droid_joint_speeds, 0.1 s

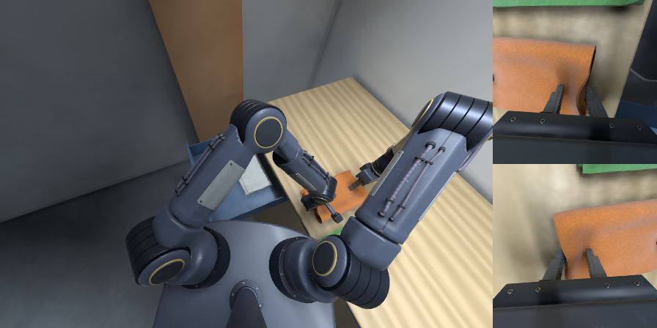R joints 15 49 -34 92 20 47 -80, 394 -425 818, -11 21 -97, -46 86 23, 37. L joints -46 76 18 90 -61 32 135, 299 -247 819, 11 -21 -97, -46 86 -24, 38. Torso joints 558. Base. Head 6 60. Camera 38 5 1555, 49 5 -87, 10 -100 0

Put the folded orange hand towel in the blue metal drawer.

[0.02, 0.06, 0.00, -0.12, -0.02, 0.24, 0.04, 0.73, -0.05, -0.04, -0.11, 0.06, -0.08, -0.21, 0.20, 0.72, -0.001, 0.000, 0.000, 0.00, 0.00, 0.00]
